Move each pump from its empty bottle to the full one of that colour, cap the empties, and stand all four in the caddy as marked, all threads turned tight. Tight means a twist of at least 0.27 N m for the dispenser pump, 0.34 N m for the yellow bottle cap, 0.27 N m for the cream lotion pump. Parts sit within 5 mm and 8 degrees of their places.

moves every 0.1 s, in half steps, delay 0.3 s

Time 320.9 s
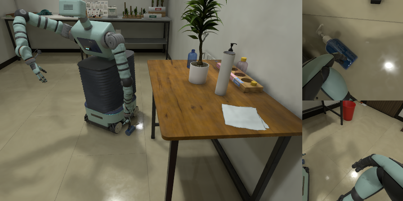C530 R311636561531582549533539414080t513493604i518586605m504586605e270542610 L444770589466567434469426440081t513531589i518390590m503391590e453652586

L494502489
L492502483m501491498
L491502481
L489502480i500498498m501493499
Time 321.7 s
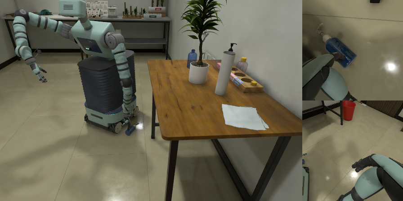C530 R311636561531582549533539414080t513493604i518586605m504586605e270542610 L443769587467569436469428438081t513531588i517386586m503386587e453652584

L493502486m502499504
L492504483
L491504481m501500504
L489504480m501501505
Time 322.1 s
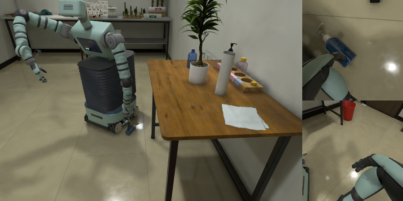C530 R311636561531582549533539414080t513493604i518586605m504586605e270542610 L443769587467569436469428438081t513531588i518389589m503386588e453652584

L490504478m501503506
L490504478
Lm501505507
Lm501507508
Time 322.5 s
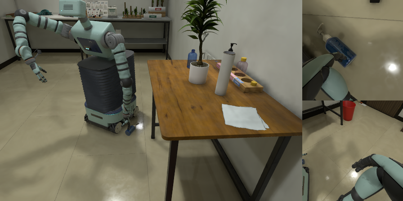C530 R311636561531582549533539414080t513493604i518586605m504586605e270542610 L443769587467570437469429437081t513531588i518390589m503384587e453652583

Lm501508508
Lm501509509
L489502480m502510509
L488500482m502510509
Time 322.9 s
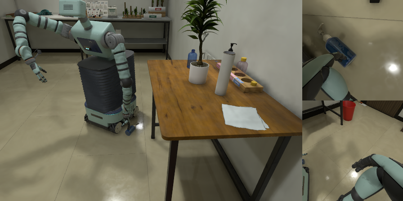C530 R311636561531582549533539414080t513493604i518586605m504586605e270542610 L443769587467571437468429437081t513531588i518390589m503384587e453652582

L491500485
L497496497m500500501
L497496497m499496496
Lm499495495
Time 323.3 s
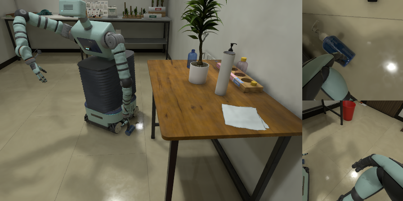C530 R311636561531582549533539414080t513493604i518586605m504586605e270542610 L442770584466568435469427440081t513531588i518390590m505394596e452652583

Li500501501m499496495
hold
Li500502502m499498498
L499492497499500502500m499498498
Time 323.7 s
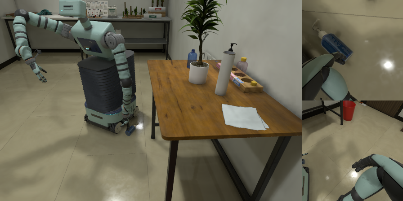C530 R311636561531582549533539414080t513493604i518586605m504586605e270542610 L442769584466566433469425442081t513531589i518389588m504391593e452652584

L500482496503500499500
L503474493505500498500m500499500
L503470488506500496500m500500501
L501472487505500498500
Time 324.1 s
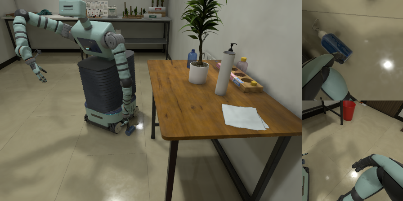C530 R311636561531582549533539414080t513493604i518586605m504586605e270542610 L442768584466566433469425441081t513531589i518390590m503389590e454651581

L499476488504500500500i500499499
L499486493
hold
hold
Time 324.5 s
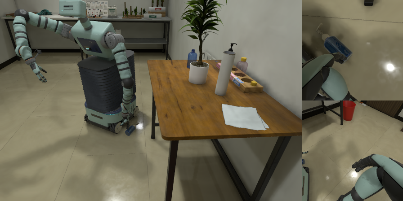C530 R311636561531582549533539414080t513493604i518586605m504586605e270542610 L442763581468570436468429438081t513531589i518390590m503389591e458647571

B497500500
B486499500
B472497500
B460496500
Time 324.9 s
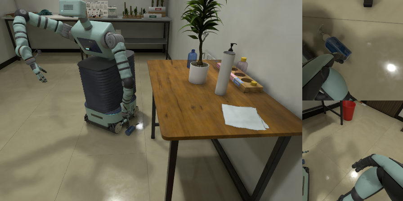C530 R311636561531582549533539414080t513493604i518586605m504586605e270542611 L442762581468570437468429437081t513531589i518390589m503389591e458647571

B450495500
B444495499
B443495499
B446495500
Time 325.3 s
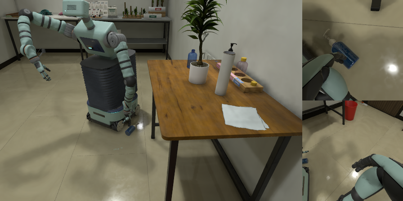C530 R316636574531582549533539414080t513493604i518586605m504586605e276541627 L447762594467570437468429437081t513531589i518390589m503389591e464647587

B453495500
B463496500
L500498500501500498500 B476498500
B490499500
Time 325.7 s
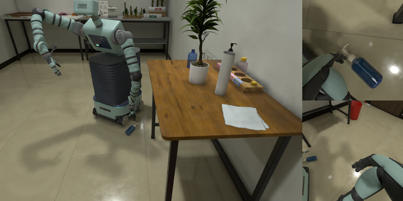C530 R325636598531582549533539414080t513493604i518586605m504586605e285542649 L456762617467570437468429438081t513531589i518390589m503389591e472647609

hold
hold
hold
hold
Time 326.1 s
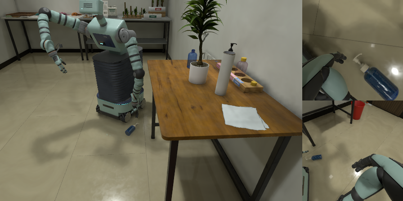C530 R328636606531582549533539414080t513493604i518586605m504586605e287542654 L459762625468571437467429437081t513531589i518390589m503389591e474647615

hold
hold
L495500482
L491502461499498502500
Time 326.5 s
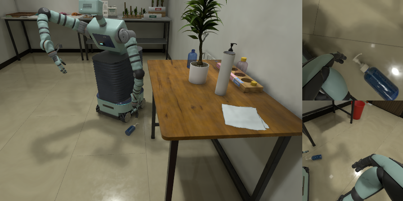C530 R328636606531582549533539414080t513493604i518586605m504586605e287542655 L459762625468571437467429437081t513531589i518390589m503389591e475647615

R501496503 L491506441497498503500
L492510429494500504500
L490512423493500506500
L489514427493500506500
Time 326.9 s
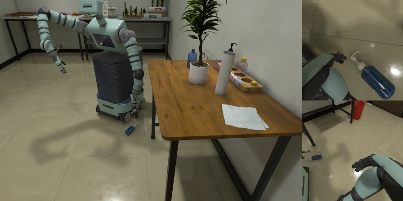C530 R328636605531582549533539414080t513493604i518586605m504586605e287542655 L457763619468570436468429437081t513531589i518390589m503389591e473646613

L490514443496500505500
L494514460496500505500
L495514476
L499510493
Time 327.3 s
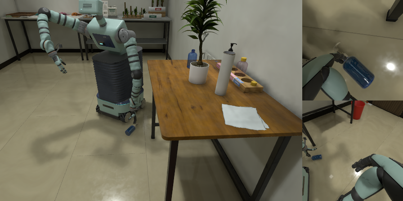C530 R328636605531582549533539414080t513493604i518586605m504586605e287542655 L455766602465566433471425441081t513531589i518390589m503389591e469648613

L497504503
L489500504
L485498504498498504500m500496499
L481498504498498505500
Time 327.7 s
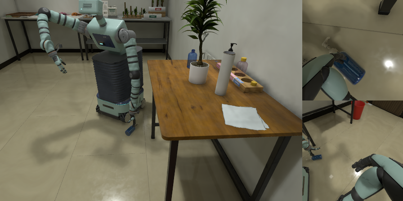C530 R328636606531582549533539414080t513493604i518586605m504586605e287542655 L455769598464565433472424441081t513531589i518390589m503392591e465650618

L477496507498500505500m498494498
L473496507497500507500m497492498
L474496508497498507500m497491498
L472496509497498507500m497490498
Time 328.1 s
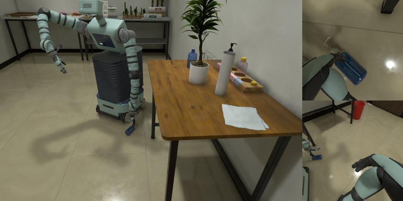C530 R328636606531582549533539414080t513493604i518586605m504586605e287542655 L453770600464566434473425440081t513531589i518390589m506394591e465650618

L472498509496500509500m498489496
L472498509496500509500i502500501m499489496
L472498509493500510500
L466498511i501499500m499489495
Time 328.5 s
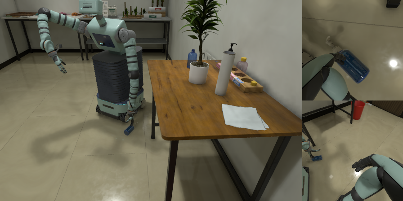C530 R327636606531582549533539414080t513493604i518586605m504586605e287542654 L448769602462567436475426437081t513531589i516390589m502392592e464650618

R503498499 L500500500500500500500t500500501i499499500
R503498497
Li498497499
Li500497499m502488494
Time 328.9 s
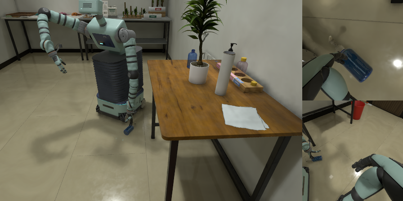C530 R327636606531582549533539414080t513493604i518586605m504586605e287542654 L447770603462570440473429435081t513531589i521393592m504392593e462650616

L492494503i500497498m503488493
L490492502t500501499i500496497m504487492
L488486503489502504500m504488492
L497478507489502500500m505490493
